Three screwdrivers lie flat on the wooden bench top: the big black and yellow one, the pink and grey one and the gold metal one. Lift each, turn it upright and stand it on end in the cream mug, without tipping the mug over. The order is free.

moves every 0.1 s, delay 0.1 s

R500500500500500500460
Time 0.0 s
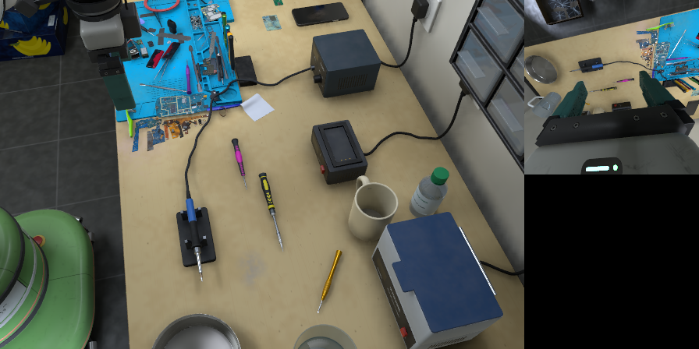C555 R445626377500600500478500597094e450583458

R505500497500503500460e501495498
R515501493500507500460e503489494
R524504488500511500500e509493491
R530507486500515500500e515503486
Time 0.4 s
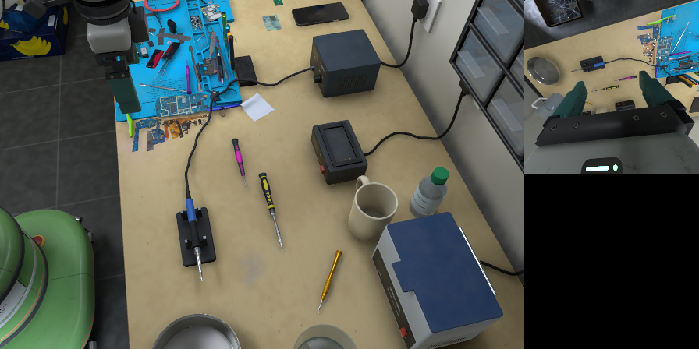C555 R449626375499600500484500599089e450581457

R533511485500517500460e518512485
R533513485500518499460e518516484
R531515485500519499460e517515483
R530517485500519499465e515514485
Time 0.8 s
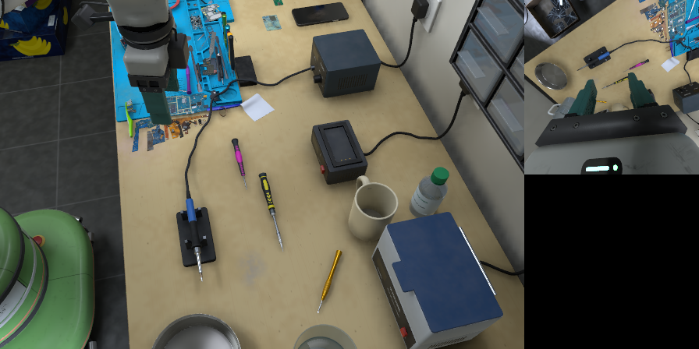C555 R462631369500600500510500600053e457585451

R530518485500519500500e514513485
R529519486500518500500
R528519487500518499500
R527520487499519499500
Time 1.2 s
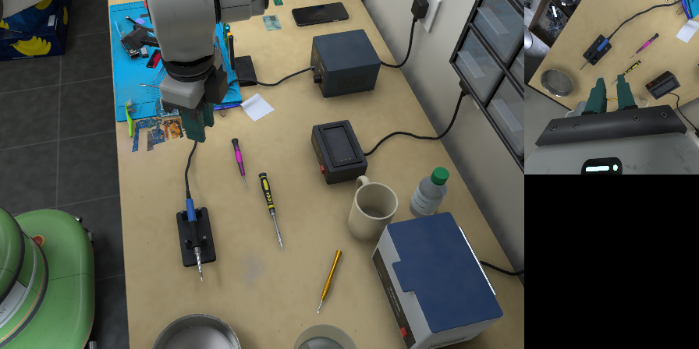C555 R475639363499600501537500593022e463591444

R527521487499519500500
R527521487500518500500
R527522487500518499500
R526522487500519499500
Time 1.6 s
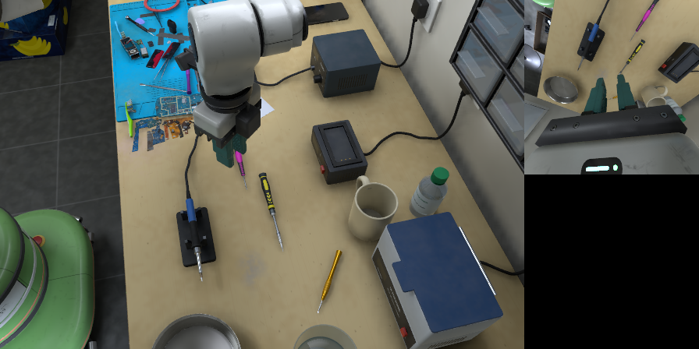C555 R487648357499600500561500579022e468597438

R525523488500519499500e508509485
R525523488500519499500e508508484
R524523488500519500500e508509483
R524523489500518500500e507510484
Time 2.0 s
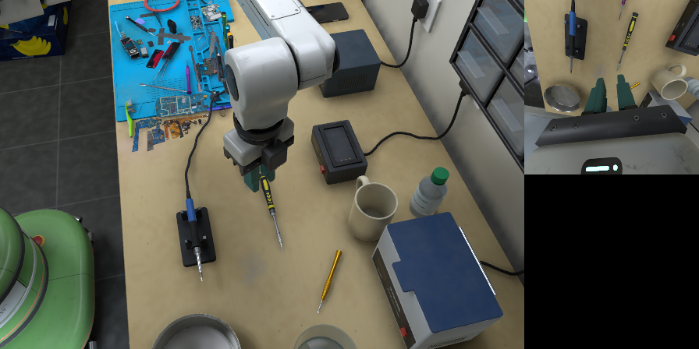C555 R498658352500600500580500559022e472601431

R524523489500518499500
R524523489500519499500e506515482
R523523488500519500500e505517482
R523524489500518500500e505515481
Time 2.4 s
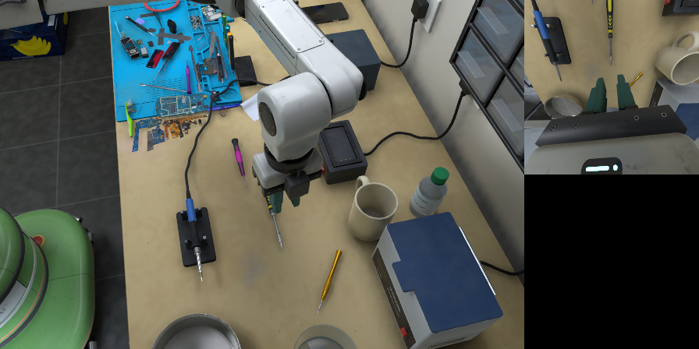C555 R508669347500600500594500535022e475606424

R522524489500518499500e505510481
R522524490499519499500e505508481
R522523490499519500500
R521523490500519500500
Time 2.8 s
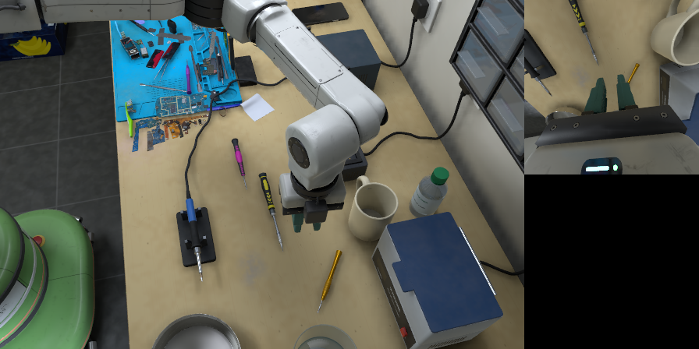C555 R518679343500600500600500508022e477611415

R520523489500519499500
R520522490500518499500
R519521491500517499500
R516519492500516499500
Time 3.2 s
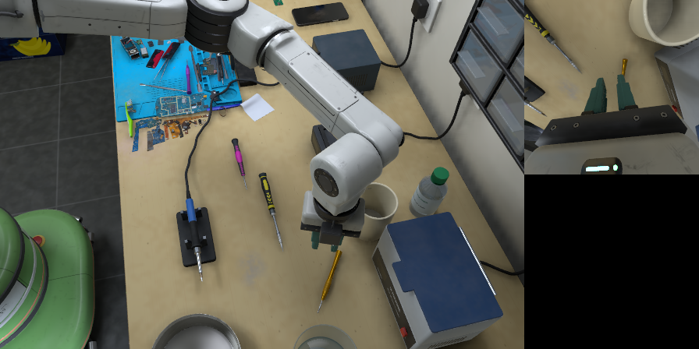C555 R527689339500600500598500481022e479616405

R513515494500514500500
R510511496500511500500
R506507497500507499500
R503502499500503499500
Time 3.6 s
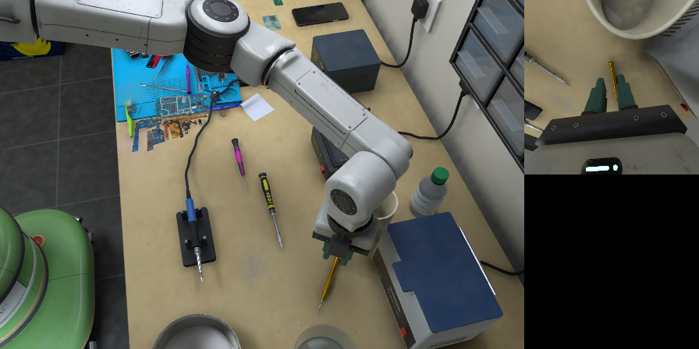C555 R532695336500600500593500463022e479619397

hold
hold
hold
hold
R499508499
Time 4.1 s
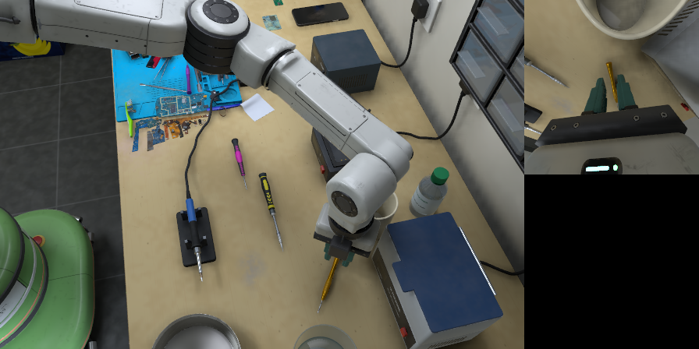C555 R532695336500600500592500462022e479619397

R499515499
R499518499
R499516500
R499514500500501500500
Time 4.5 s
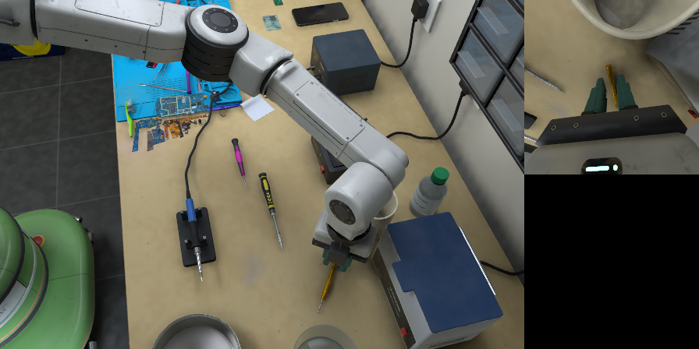C555 R532701336500600500593500462022e478622395

R500512501
R500507500
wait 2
R500501500500500500478
R500499500e501496501
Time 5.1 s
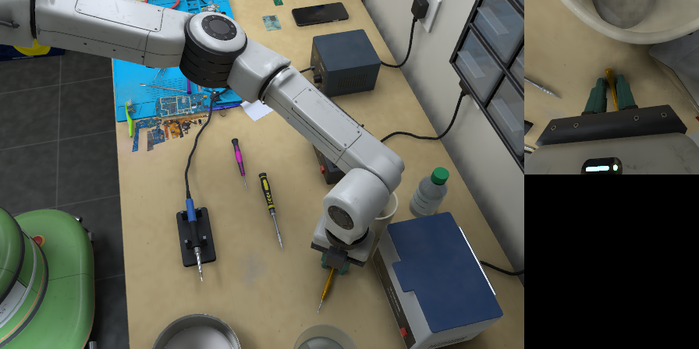C555 R532705336500600500592500461022e477624394

hold
hold
hold
R500499500
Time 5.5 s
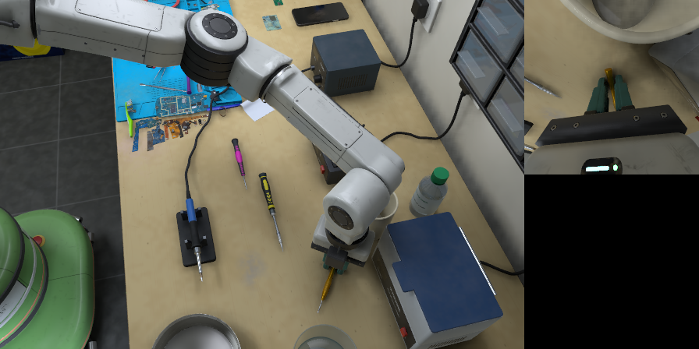C555 R532705336500600500592500461012e478623394

hold
R500498499
R498493495
R497485492
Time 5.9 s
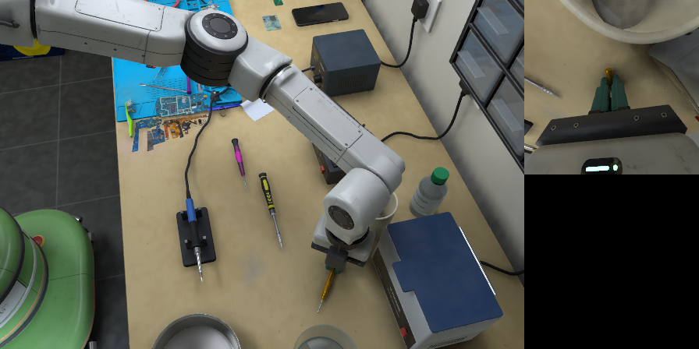C555 R532704336500600500592500461008e478623394

R498473491
R501463493
R508459500504503498500
R515461508509507496500e507469493
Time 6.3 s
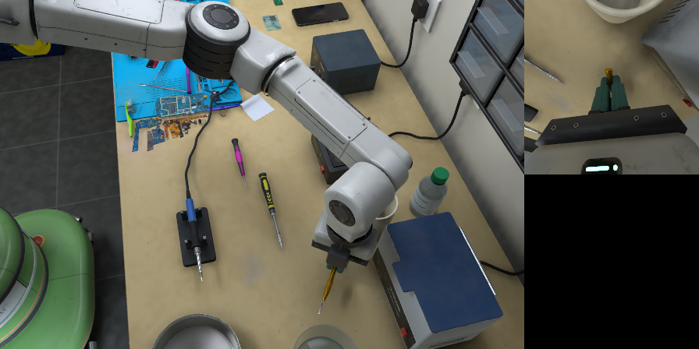C555 R532694332500600500592500461008e479618394

R518464510512510494500
R519468512513510493500
R520472512514510492500
R520474512513511491500
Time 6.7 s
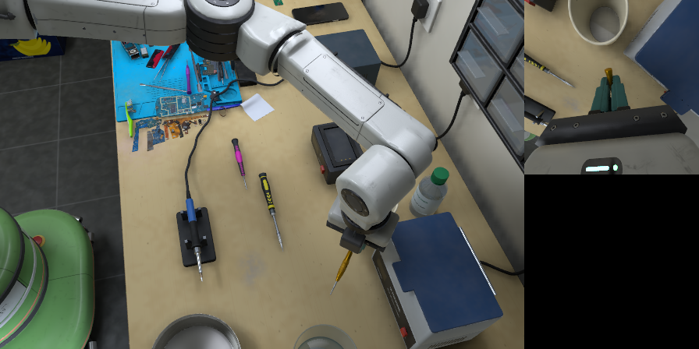C555 R539679336509598515587500450008e482606391

R518475512513511491500
R517476512512510491500
R516478510512511490500
R516480510511511490500
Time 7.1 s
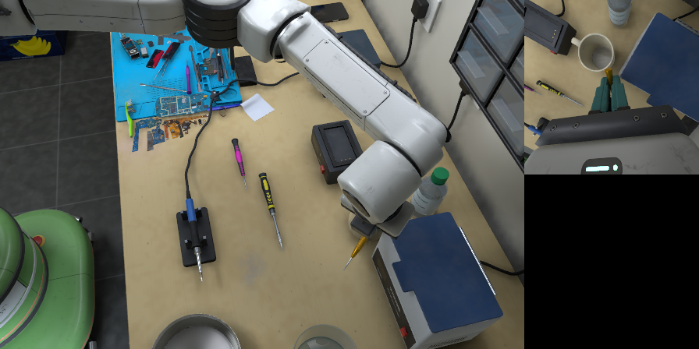C555 R547668342525592530578500437008e483598388

R515481510511511489500e501481501
R513482510510510488500
R511483510510510488500
R510485510509510489500
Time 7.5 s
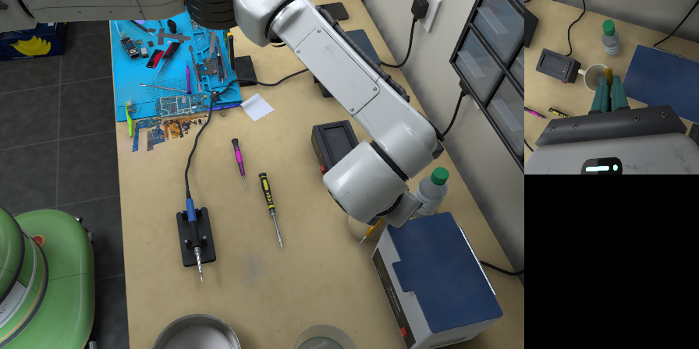C555 R553660346545580539566499425008e483590389

R509486509509511488500
R508487509509511487500
R507488508508511487500
R506489509507510487500
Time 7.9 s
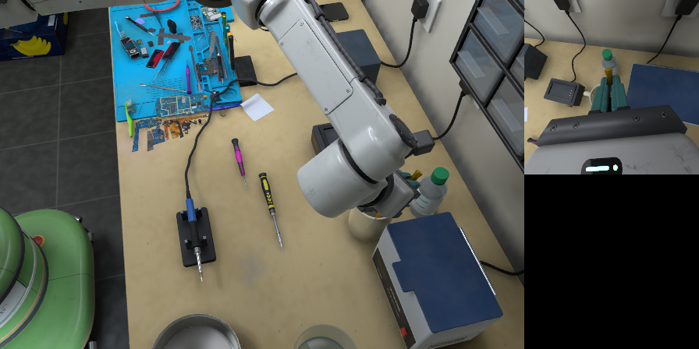C555 R557654350564565540553499416008e482584393

R505491509507510486500
R503493509507510486500e497489509
R501494510506511486500e497489510
R500495509505511486500
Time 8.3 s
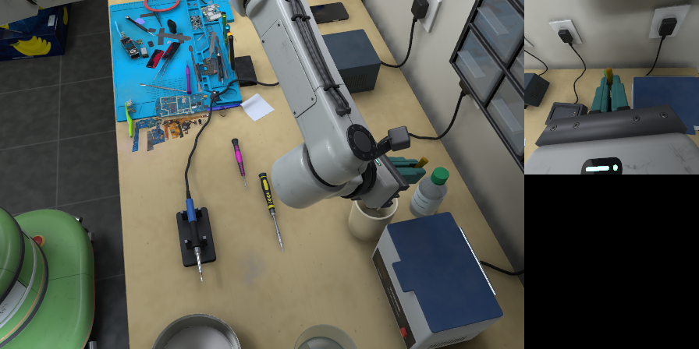C555 R559651354581546535540499408008e481580398

R499497508505510485500
R497499507504510485500
R495501506503510486500
R494503505503509488500
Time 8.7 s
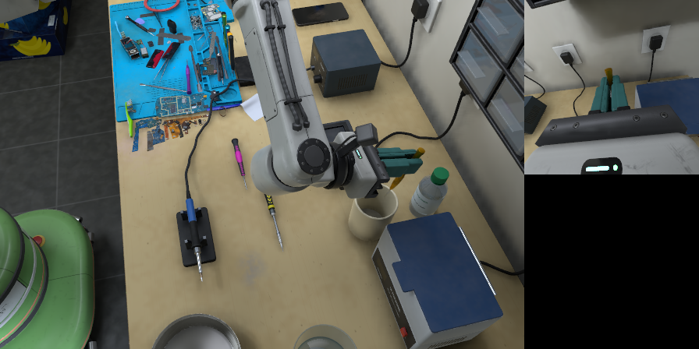C555 R559649357594525524525499403008e480579402

R494504502502507490500
R495503501501505492500
R497502500
R499501500500501498500
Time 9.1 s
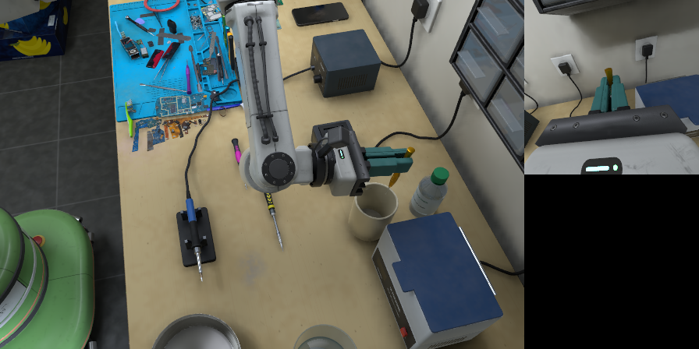C555 R556651359599510513514499401008e481582404

hold
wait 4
R500499500
hold
hold
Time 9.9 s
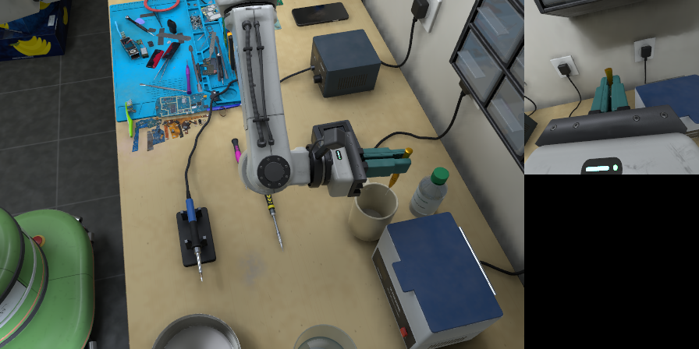C555 R556651359599509513513499401008e481583404

hold
R499512500
R499526500e501528505
R500538500
R500542501
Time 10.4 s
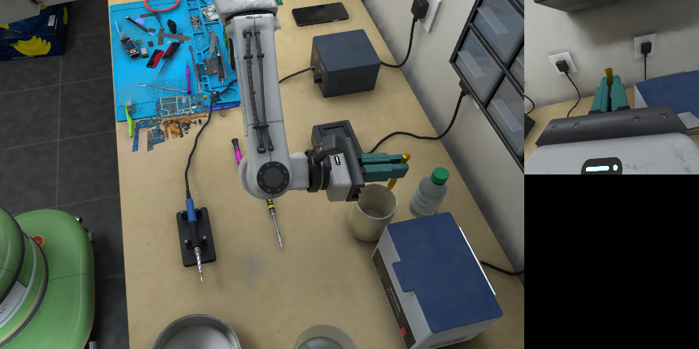C555 R556656358599509513513499401008e481588404

R499537499
R499530500e498529500
R500523500e496527506
R500518501e496522506
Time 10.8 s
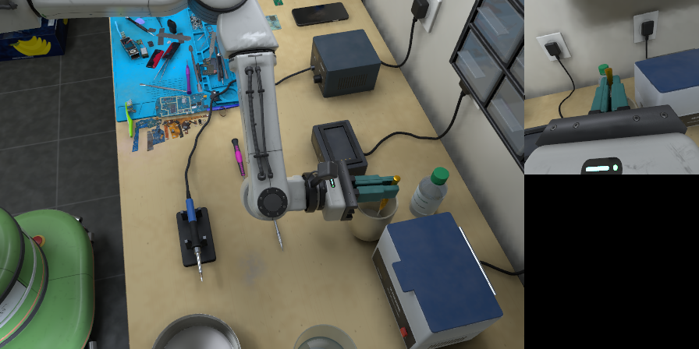C555 R556672358599508513513499401008e481603403

R500510500e498509503
hold
hold
hold
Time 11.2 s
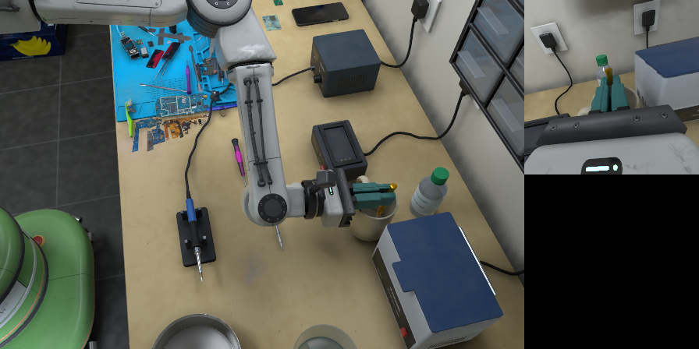C555 R556677359599509512513499401008e480609404

R499500500500500500511
hold
hold
hold
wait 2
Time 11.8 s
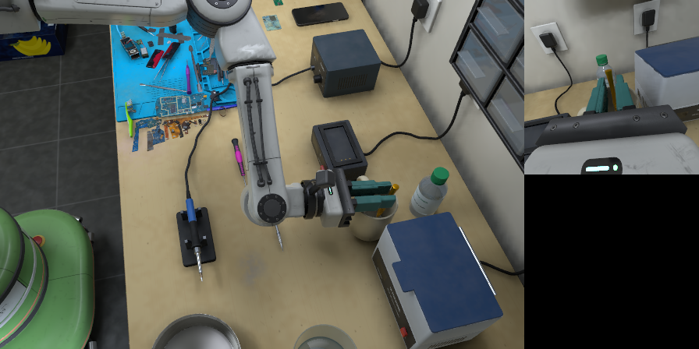C555 R556677359599509512513499401019e480609404

Re498505506
Re494515516
Re490523523
Re488527523
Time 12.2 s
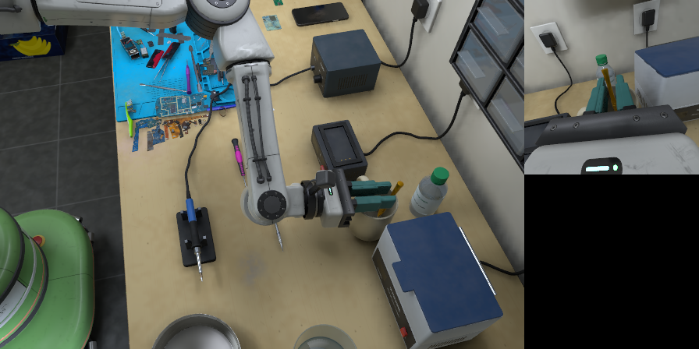C555 R556677359599509512513499401019e479612407

Re486529521
Re484530520
Re483531517
Re482532514
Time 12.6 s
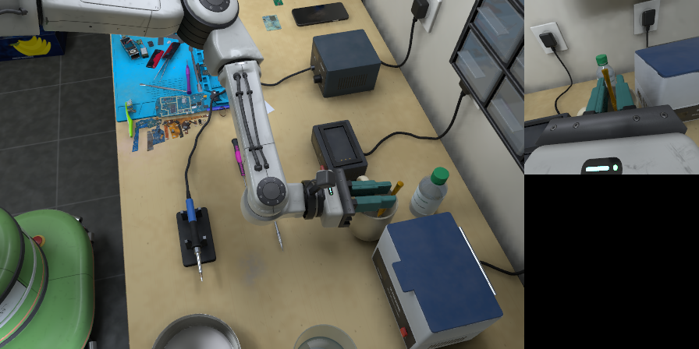C555 R556677359599509513513499401019e473624416

Re480533512
Re479533509
Re478533506
R498499500e478531505
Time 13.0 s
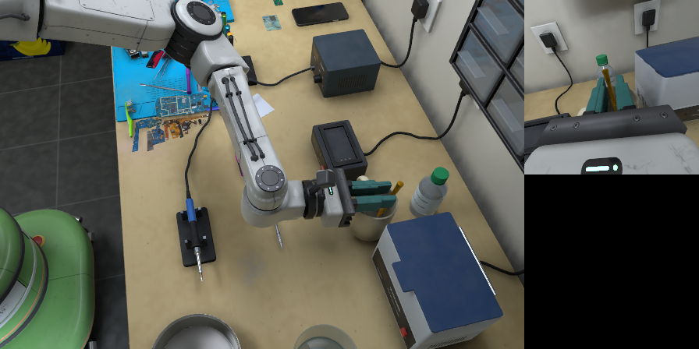C555 R556677358599509512513499401019e465637421

R492495501e481523507
R484492502500500500500e486511511
R477490506498500501500e488504516
R474492509495501503500
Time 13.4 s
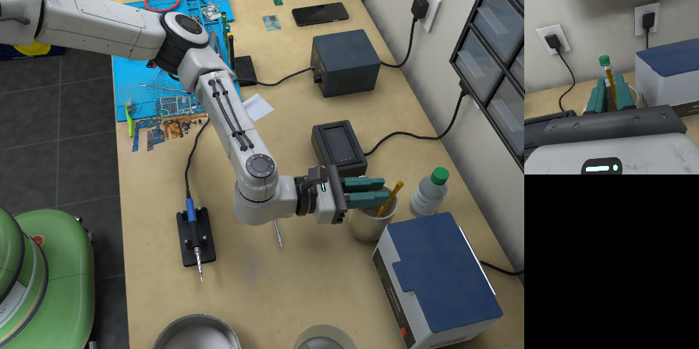C555 R552675359599509512512499401019e457647425

R475495511490502505500
R477497511485502507500
R479499512483501509500
R480500513483501509500
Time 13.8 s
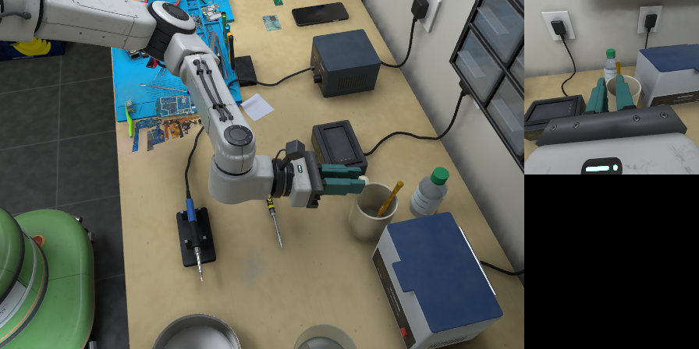C555 R541673364598519508511483402019e450648435

R480501512483501509500
R480502513483500510500
R481502513484499510500
R482502513484499510500
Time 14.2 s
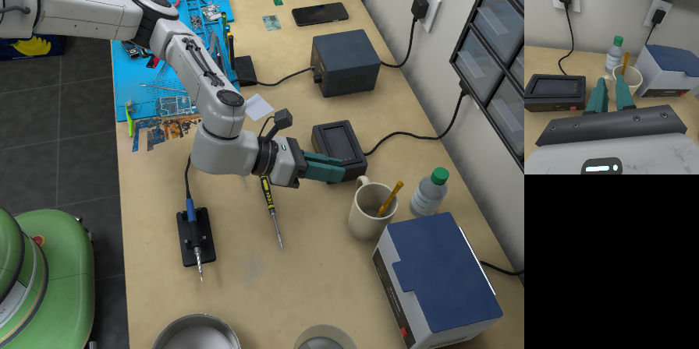C555 R532673369594534501515461409019e441648444

R482503513484498510500
R482503514484498511500
R482504513485498511500
R483504514485497511500
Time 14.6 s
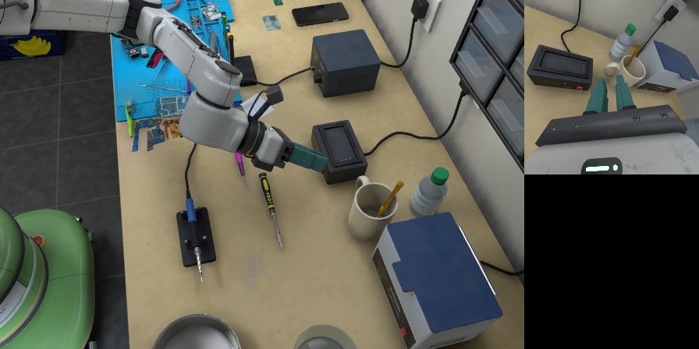C555 R524675375588547493524443421019e432649451

R483504513486496512500
R483504513486496512500
R483504513486496512500
R483505514486495513500
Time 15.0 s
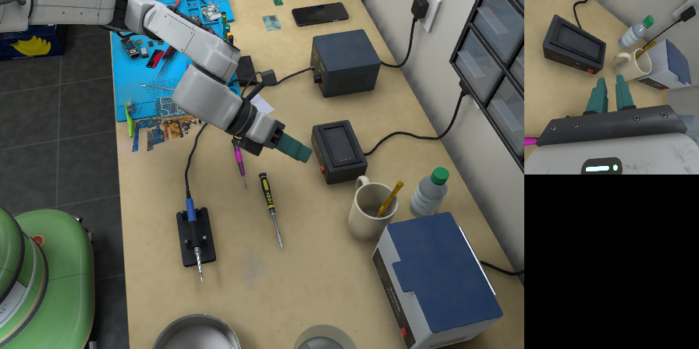C555 R517676381579559487539433436019e424647456

R483505514487494513500
R483505513487494513500
R483505513488494513500
R483505513488494513500
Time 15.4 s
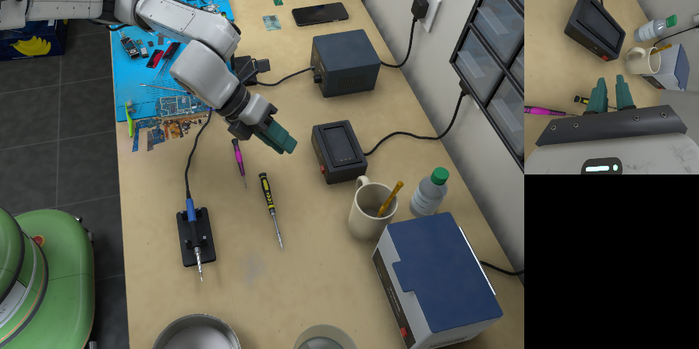C555 R510678386569570480557431454019e416646460

R483506513489493514500
R484506513489493514500
R484506513489493514500
R484506514490492514500
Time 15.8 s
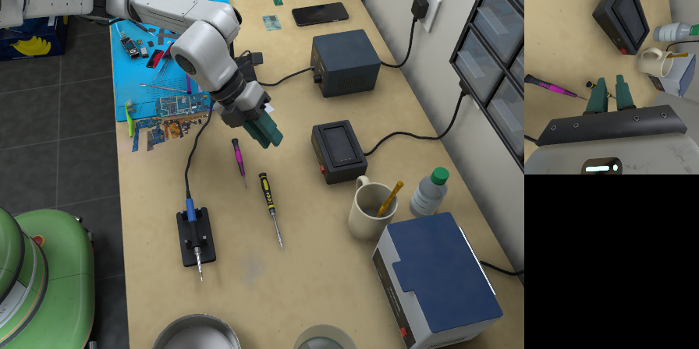C555 R503681392556579474573438472019e410646463

R484506513491492515500e489503500
R484507512491492515500e491503499
R484507512492491515500
R484507512493491515500
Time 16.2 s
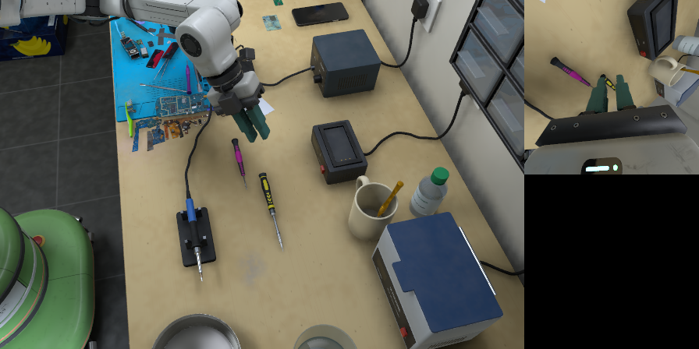C555 R496684397542585468588453490019e405646463

R484507512493491515500
R484508512493491516500
R485509511494491516500
R486509510495491515500
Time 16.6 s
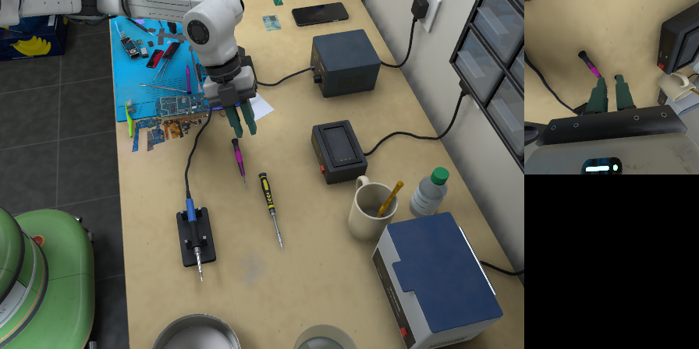C555 R489687403526589464596474506019e402647463

R487509509496491515500
R489509507497492513500
R491507505498494511500
R493505504499496508500
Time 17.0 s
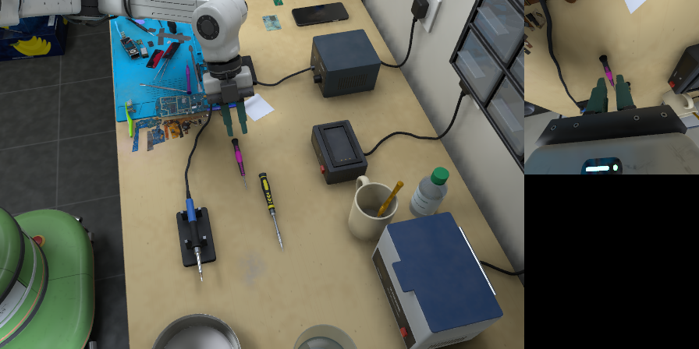C555 R484691406513591461598494519019e402647463

R497503502499498504500
R499501500500499501500
hold
hold
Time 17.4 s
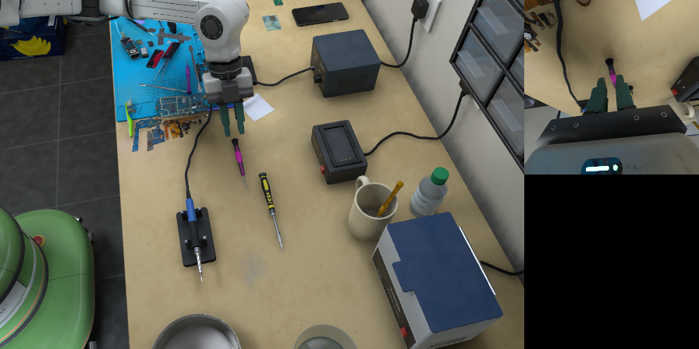C555 R482692407509591460597500522019e402647463

R500500500500500500509
hold
hold
hold
R500502500
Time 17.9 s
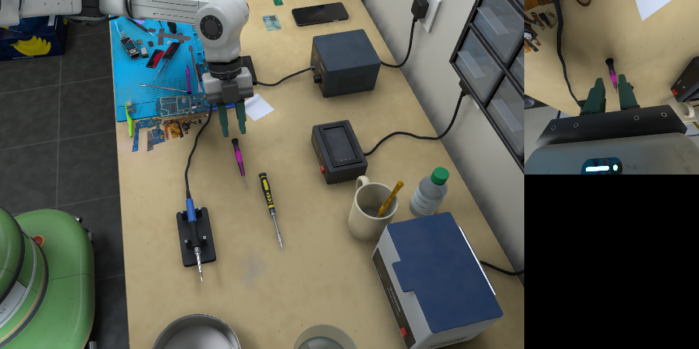C555 R482692407509591461597500522028e402647463

R500510500
R500516499
R500517499
R500516500
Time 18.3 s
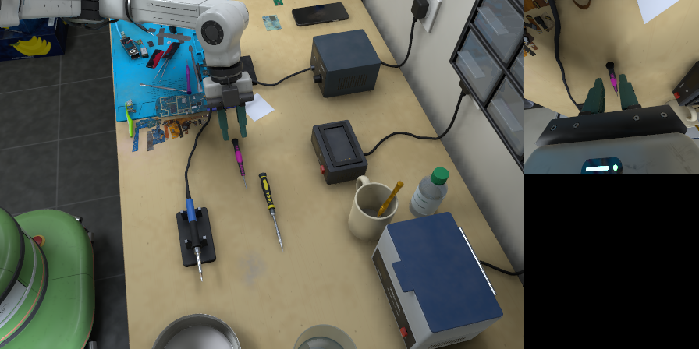C555 R482696407509591460598500522028e402649462

R500515500
R500512500
hold
hold
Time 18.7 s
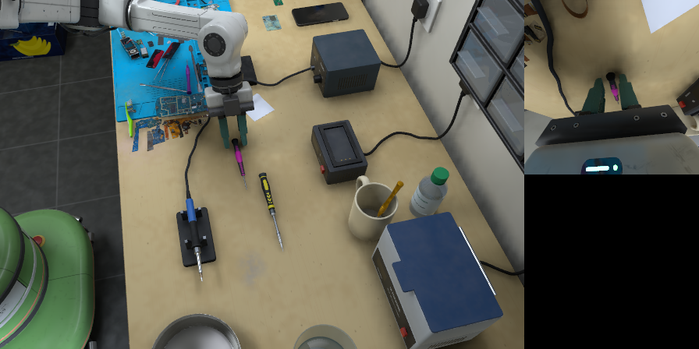C555 R483702406509591460597500522028e401651460

hold
R500500500500500500472
hold
hold
hold
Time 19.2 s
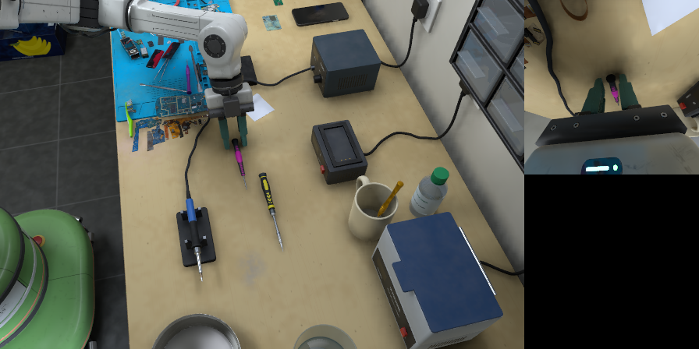C555 R483703407509591461597500522027e401651460

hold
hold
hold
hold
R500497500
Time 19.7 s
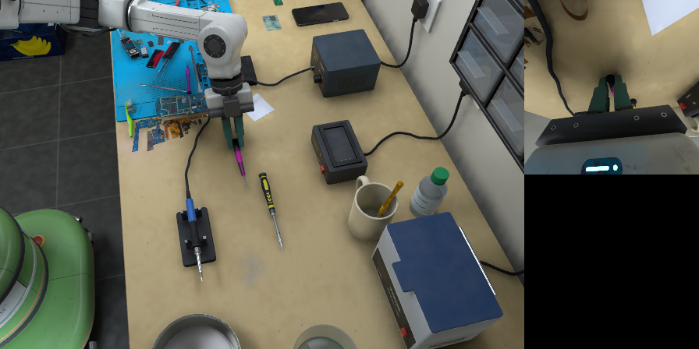C555 R483703407509591461597500522014e401651460

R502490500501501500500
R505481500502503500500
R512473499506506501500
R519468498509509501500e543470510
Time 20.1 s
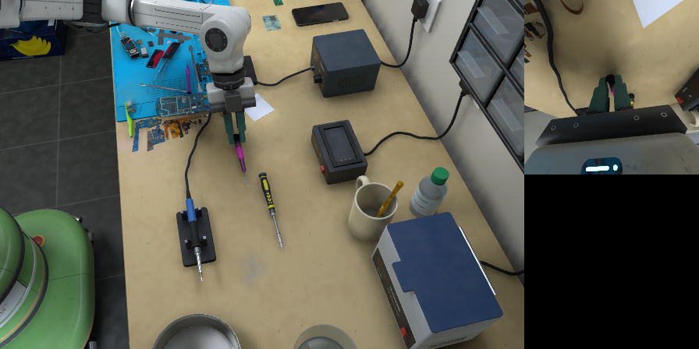C555 R484697407508592462598500519015e403649461

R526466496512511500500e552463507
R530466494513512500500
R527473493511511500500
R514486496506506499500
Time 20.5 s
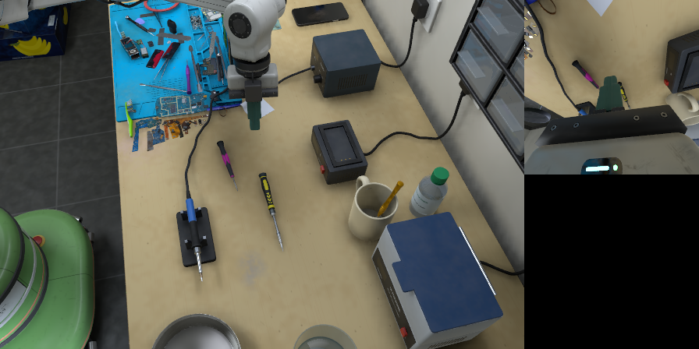C555 R495683405502598478600499503000e423635464

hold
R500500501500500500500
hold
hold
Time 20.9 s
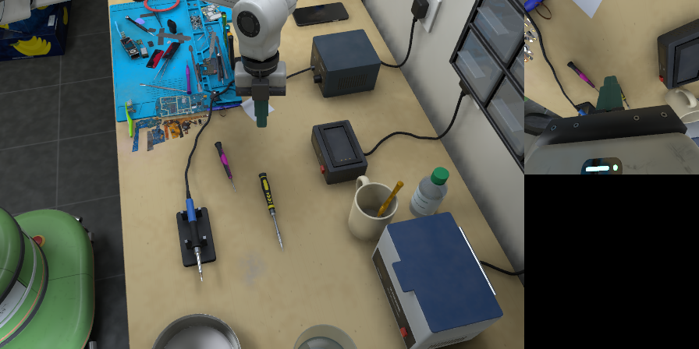C555 R497681404501598481600498499000e430631463

R498500500500500500527
R491500499498497500500
R482502497496494499500
R476504497494491498500
